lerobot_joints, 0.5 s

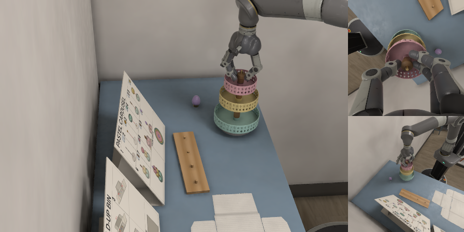R joints -17 24 -33 84 -14 91 -31, 622 -72 249, 0 0 -100, 97 -23 0, 26, tips 0 -23 176, 30 15 176, 0 26 179, -30 95 176. Torso joints 694. Base. Camera 338 1482 1245, 26 -75 -61, -94 -34 1
{"j1.pos": -17.1, "j2.pos": 23.7, "j3.pos": -33.4, "j4.pos": 83.7, "j5.pos": -13.7, "j6.pos": 91.1, "j7.pos": -30.6, "grip.pos": 17, "thumb_x.pos": 0.0, "thumb_y.pos": -22.9, "thumb_z.pos": 175.7, "index_x.pos": 30.3, "index_y.pos": 15.3, "index_z.pos": 176.0, "middle_x.pos": 0.0, "middle_y.pos": 26.4, "middle_z.pos": 178.7, "ring_x.pos": -30.3, "ring_y.pos": 94.7, "ring_z.pos": 176.2, "t1.pos": 693.7, "forward.pos": 0.0, "left.pos": 0.0, "turn_left.pos": 0.0}

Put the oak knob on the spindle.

{"j1.pos": -25.3, "j2.pos": 27.0, "j3.pos": -46.0, "j4.pos": 83.3, "j5.pos": -8.4, "j6.pos": 93.1, "j7.pos": 23.9, "grip.pos": 7, "thumb_x.pos": 0.0, "thumb_y.pos": -18.9, "thumb_z.pos": 174.7, "index_x.pos": 30.3, "index_y.pos": 16.9, "index_z.pos": 177.0, "middle_x.pos": 0.0, "middle_y.pos": 16.3, "middle_z.pos": 175.6, "ring_x.pos": -30.3, "ring_y.pos": 94.8, "ring_z.pos": 176.1, "t1.pos": 693.1, "forward.pos": -0.1, "left.pos": 0.0, "turn_left.pos": 0.0}
